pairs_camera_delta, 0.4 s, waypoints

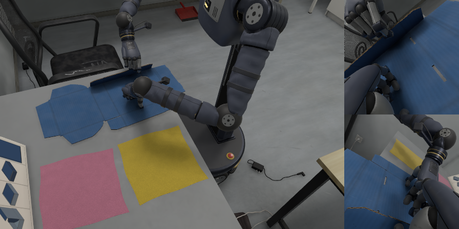R -158 -194 1165, 1 79 62, 31 58 -75, 22, tips 16 21 106, 17 73 107, 6 43 74, -10 40 66, -22 39 60. L -151 -55 1117, -7 62 78, 47 71 -52, 22, tips 17 -21 106, 16 -73 108, 6 -44 74, -10 -40 66, -22 -39 60. Base. Camera 1633, 6 -64 -77

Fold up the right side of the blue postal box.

R: position x=-5 y=-5 z=+6 rotation rx=+1.9 ry=-1.1 rz=-0.5 grip=-1 thumb thumb_x=+1 thumb_y=+1 thumb_z=+0 index index_x=+0 index_y=+0 index_z=+0 middle middle_x=+0 middle_y=+0 middle_z=+0 ring ring_x=+0 ring_y=+0 ring_z=+0 little little_x=+0 little_y=+0 little_z=+0 | L: position x=+0 y=+6 z=+8 rotation rx=-0.7 ry=+0.6 rz=-0.6 grip=+5 thumb thumb_x=-1 thumb_y=+0 thumb_z=+0 index index_x=-2 index_y=-9 index_z=+4 middle middle_x=+0 middle_y=+0 middle_z=+0 ring ring_x=+0 ring_y=+0 ring_z=+0 little little_x=+1 little_y=+0 little_z=-1 | base forward=+0 left=+0 turn_left=+0.0
